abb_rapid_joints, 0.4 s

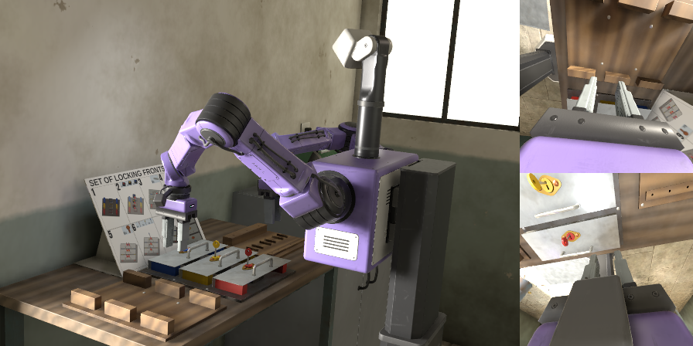R joints 108 51 80 127 -42 -106 110, 369 -137 164, -6 0 -100, -3 -100 0, 30. L joints 149 41 26 116 -36 -72 -30, 450 240 158, 0 0 -100, 100 -5 0, 36. Torso joints 742. Base. Camera -502 1572 667, 47 -86 -19, -87 -48 6
T_ROB_R: MoveAbsJ [107.8,50.9,80.0,127.3,-42.2,-105.6,110.4], vmax, fine, tool0;
T_ROB_R: g_MoveTo 30.3;
T_ROB_L: MoveAbsJ [149.1,40.8,26.4,116.4,-36.2,-72.2,-30.1], vmax, fine, tool0;
T_ROB_L: g_MoveTo 35.7;
Set_torso [742.2];
Set_base [0.0,0.0,0.0];

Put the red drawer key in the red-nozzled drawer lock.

Stop;
